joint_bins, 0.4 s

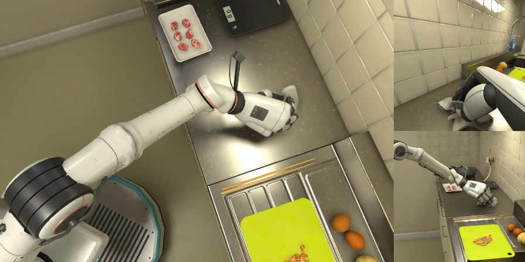R joints -72 54 73 105 -48 -7, 471 771 48, 30 59 -75, 95 -21 22, 4, tips 21 48 177, 31 71 178, 5 75 180, -17 75 171, -39 73 155. Torso joints 503. Camera 367 396 873, -11 21 -97, 89 45 -1

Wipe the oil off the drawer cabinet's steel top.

134 123 138 117 134 134 0 128 128 128 128 128 128 128 128 128 128 127 128 128 128 128 128
